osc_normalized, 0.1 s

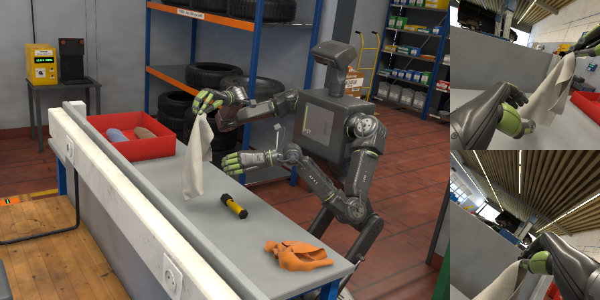R 607 -82 1223, 79 21 -57, 56 15 82, 0, tips 16 43 125, 22 52 126, 2 47 126, -13 46 122, -28 49 109. L 542 43 1068, 23 -81 -54, -96 -11 -24, 39, tips 15 -20 125, 21 -74 125, 4 -75 125, -12 -76 122, -28 -77 110. Base. Camera 1379 1242 1670, -52 -78 -36, -84 53 8

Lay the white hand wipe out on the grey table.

[0.000, 0.000, 0.000, 0.000, 0.000, 0.000, 1.00, 0.000, 0.000, 0.000, 0.000, 0.000, 0.000, 0.000, 0.000, 0.000, 0.000, 0.000, 0.000, 0.000, 0.000, 0.000, 0.000, -0.058, 0.015, -0.079, 0.047, 0.036, 0.24, 0.000, 0.014, 0.000, 0.000, 0.000, 0.000, 0.000, 0.000, 0.000, 0.000, 0.000, 0.000, 0.000, 0.000, 0.000, 0.000, 0.000, 0.000]
